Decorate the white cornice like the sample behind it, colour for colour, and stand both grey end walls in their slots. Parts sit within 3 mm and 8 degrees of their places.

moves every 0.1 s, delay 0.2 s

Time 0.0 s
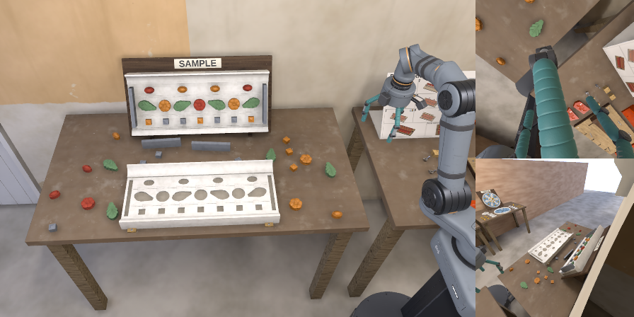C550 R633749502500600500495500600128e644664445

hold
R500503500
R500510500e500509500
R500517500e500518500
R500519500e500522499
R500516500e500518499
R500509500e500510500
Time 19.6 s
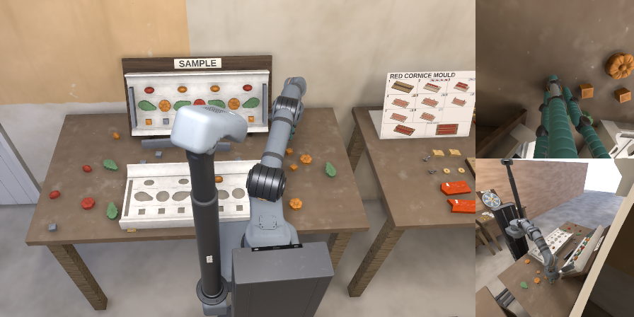C550 R558818552500600500586500449027e542726498

R477464484499494500500e478461487
R467469477499493500500
R458477472499493499500
R455484469499493499500
R455490468499494500500
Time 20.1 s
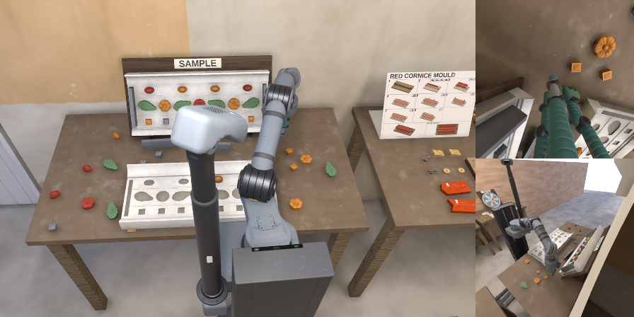C550 R546802544500600501591500459027e533708493

R454494468499494501500
R454496469498493500500
R454498469498493500500
R454499469499493500500
R454500469500494500500
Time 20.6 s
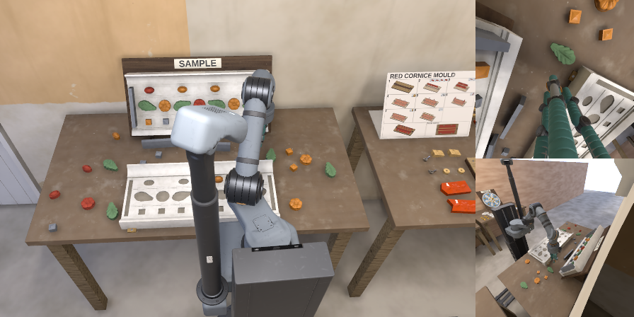C550 R522798528501600500596500471027e515691480

R454500469499494500500
R454500469499493500500
R454500469499493501500
R454500469499494501500
R454500469499494500500
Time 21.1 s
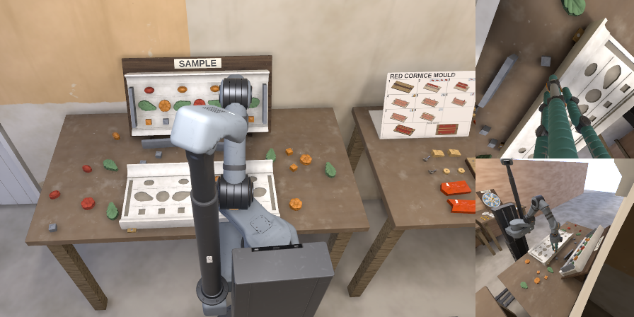C550 R496798511501600500599499483027e498683469

R454500469500493500500
R454500469500493500500
R454500469500493500500
R454500469499493501500
R454500469499494501500
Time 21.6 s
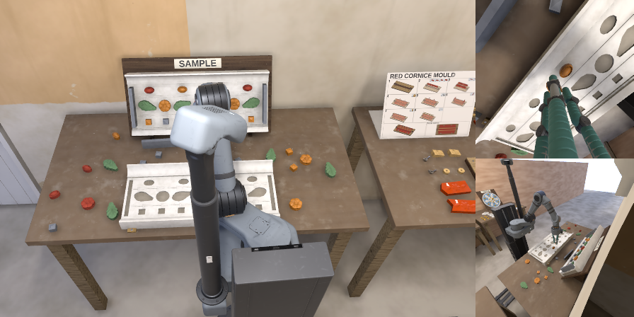C550 R471798494501600500600499495027e482679457

R455500470500494500500
R454500469500493500500
R454500469500493501500
R454500470499494501500
R454500470499494500500
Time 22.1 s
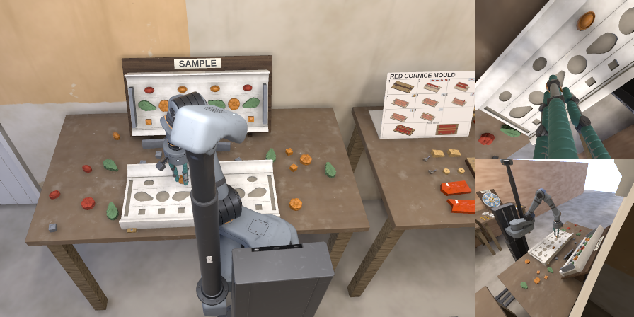C550 R446798477501600500600499508027e467679445

R454501469500493500500
R455504469500493501500
R456507470500493501500
R462513475500494501500
R471521481500494501500
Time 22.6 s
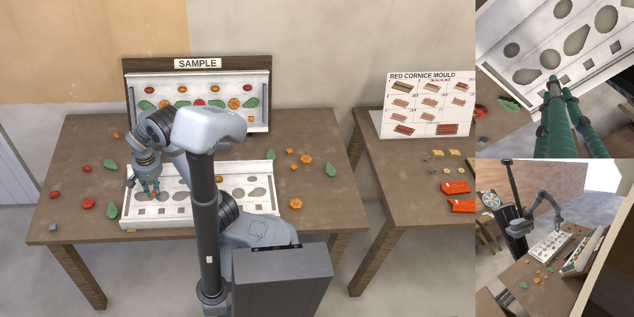C550 R421799461501600500598499520027e452681434

R483523489500494501500
R493520496500495501500
R499513500500497501500
hold
hold
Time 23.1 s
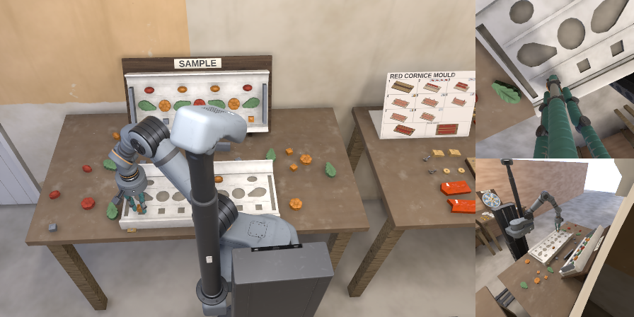C550 R410809454501600500595499530027e440689431

hold
R500500500
hold
R500502499499498500500
R500504499499496500500
R500505500
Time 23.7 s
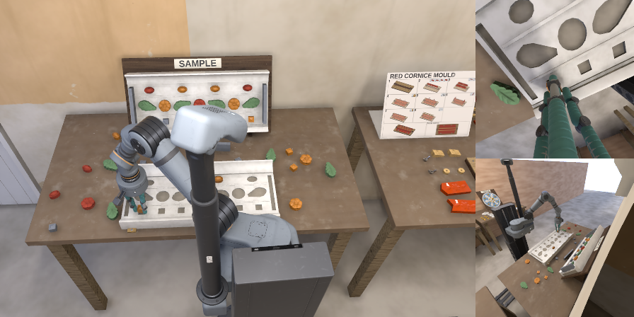C550 R410810454500600500595500531027e440689432

R500505500
R500505500
R500505500
R500504500
R500503500
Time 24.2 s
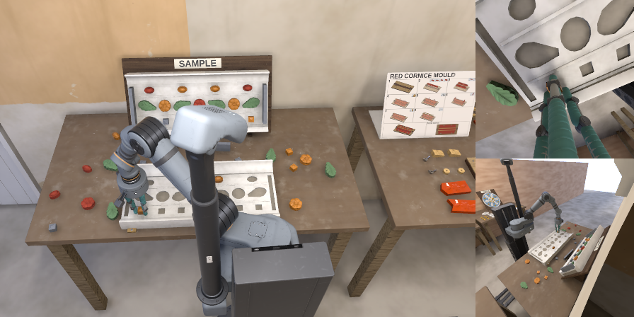C550 R410812454500600499594500534027e439691433

hold
hold
hold
R500500500500500500510
R500501500500500500508
hold
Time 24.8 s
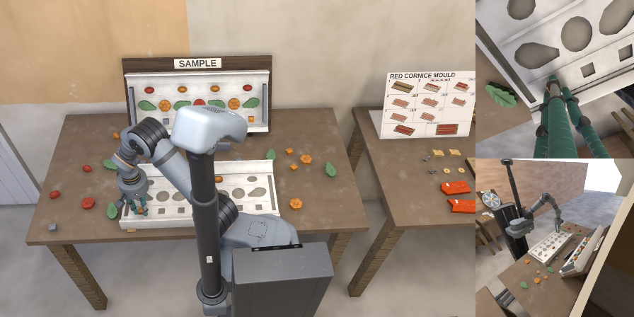C550 R410813454500600499594500534027e438692433

R500500500
R500496500
R500490500
R496485500500501500500e504494492
R490483500500503500500
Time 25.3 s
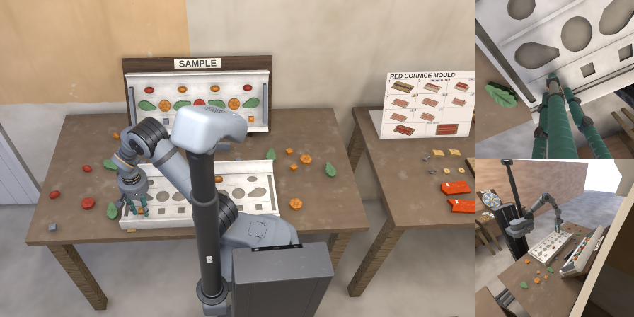C550 R410813454500600499594500534036e439691433

R479487501500506500527
R464494503500509500500
R456499504500510499500
R454501503500510500500
R459502502501511501500
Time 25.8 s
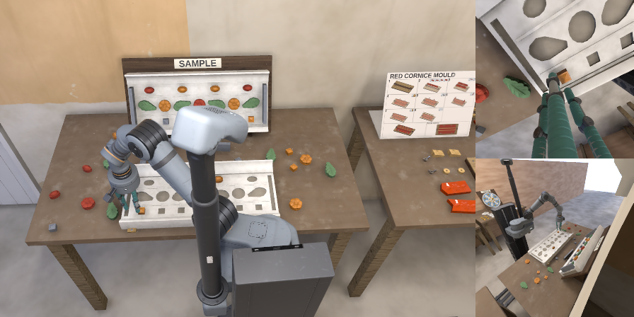C550 R401806454500600499597500525040e437692430

R467505502501511501500
R478508502500509501500
R489511502500507501500
R496509502501505501500
R499504500
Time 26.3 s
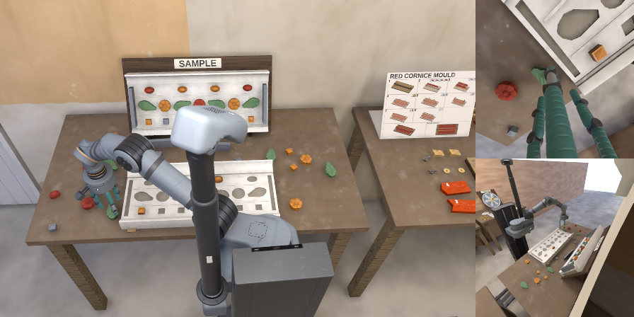C550 R382808455501600499600499506063e426706431

R500500500500500501500
hold
hold
R500505500500499500500
R499510500500498500500
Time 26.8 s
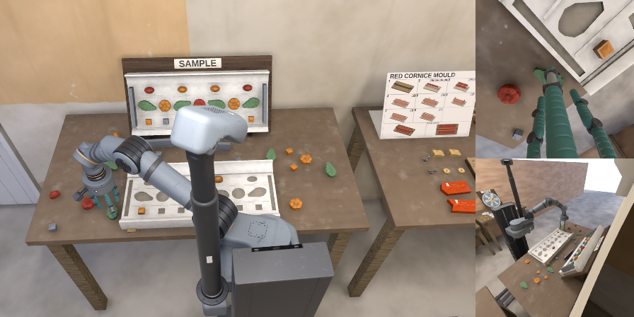C550 R381811456500600500600500502063e426707431

R499515500500498500500
R499516500
R500515500
R500510500
R500506500
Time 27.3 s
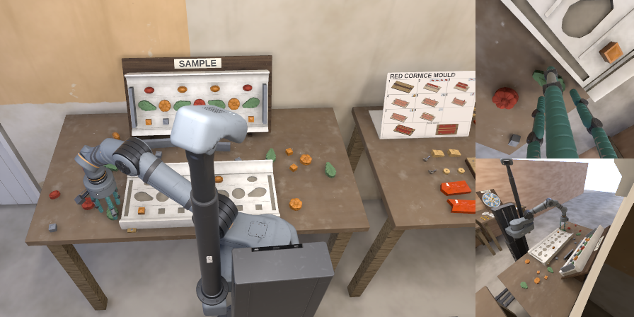C550 R381816456501600500600499504063e424711432

R500503500500500501478
hold
R500500500500500500500
hold
hold
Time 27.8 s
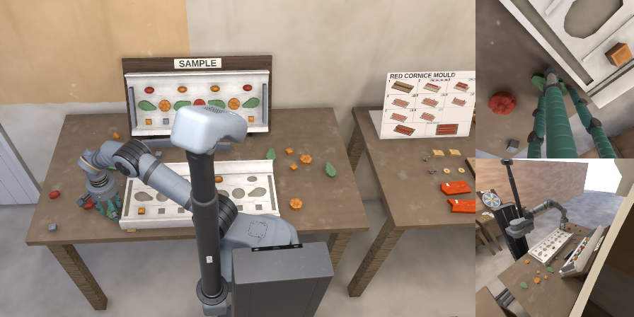C550 R381820456500600500600500504057e424712432

hold
hold
hold
R500499500
R500493500
